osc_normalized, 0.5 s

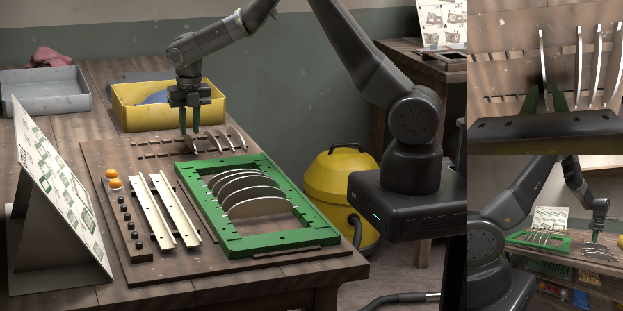R 518 -387 926, 0 0 -100, -100 -1 0, 23. Base. Camera 968 1551 1625, -26 -89 -36, -96 28 0

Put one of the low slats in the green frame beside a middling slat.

[0.002, -0.001, -0.187, 0.000, 0.000, 0.000, 0.58, 0.000, 0.000, 0.000]
